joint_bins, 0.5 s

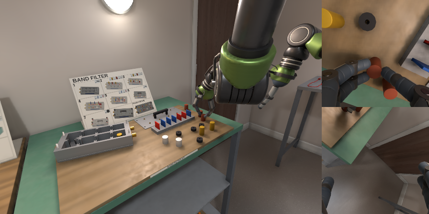R joints 5 -24 139 16 -108 25, 395 -222 185, 67 -7 -74, 63 -48 62, 126, tips 0 -75 146, 12 74 147, -12 74 147. L joints -37 21 70 -39 -78 -106, 549 -50 51, 0 0 -100, 84 55 0, 15, tips 0 17 145, 12 -16 146, -12 -15 146. Torso joints 783. Base. Camera -43 417 404, 86 -34 -38, -39 -92 -6

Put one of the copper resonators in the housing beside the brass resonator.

128 128 128 128 128 128 255 128 128 128 128 128 128 128 128 128 138 120 178 130 92 105 1 128 128 128 128 130 128 128 129 128 128 128 128 128
